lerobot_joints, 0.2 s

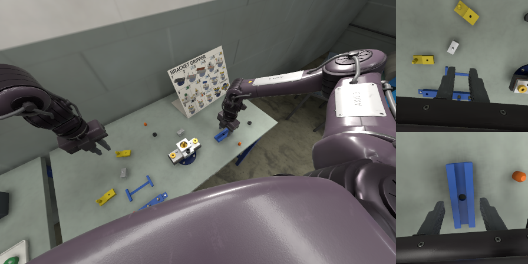R joints 96 49 -126 95 -58 0 24, 470 -289 52, 0 0 -100, -94 -35 0, 54. L joints 124 55 -125 117 -76 14 -12, 429 254 230, 0 0 -100, 34 -94 1, 21. Torso joints 800. Base. Camera 123 -21 678, 52 -16 -84, -30 -96 0
{"right_j1.pos": 95.6, "right_j2.pos": 49.3, "right_j3.pos": -126.2, "right_j4.pos": 95.3, "right_j5.pos": -57.7, "right_j6.pos": 0.3, "right_j7.pos": 24.2, "right_grip.pos": 49, "left_j1.pos": 123.8, "left_j2.pos": 55.0, "left_j3.pos": -124.7, "left_j4.pos": 116.9, "left_j5.pos": -75.7, "left_j6.pos": 13.7, "left_j7.pos": -12.1, "left_grip.pos": 19, "t1.pos": 800.4, "forward.pos": 0.0, "left.pos": 0.0, "turn_left.pos": 0.0}

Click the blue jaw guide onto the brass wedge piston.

{"right_j1.pos": 95.5, "right_j2.pos": 49.3, "right_j3.pos": -126.2, "right_j4.pos": 95.2, "right_j5.pos": -57.7, "right_j6.pos": 0.3, "right_j7.pos": 24.2, "right_grip.pos": 49, "left_j1.pos": 125.5, "left_j2.pos": 59.7, "left_j3.pos": -126.3, "left_j4.pos": 114.9, "left_j5.pos": -78.3, "left_j6.pos": 13.2, "left_j7.pos": -19.0, "left_grip.pos": 19, "t1.pos": 800.5, "forward.pos": 0.1, "left.pos": 0.0, "turn_left.pos": 0.0}
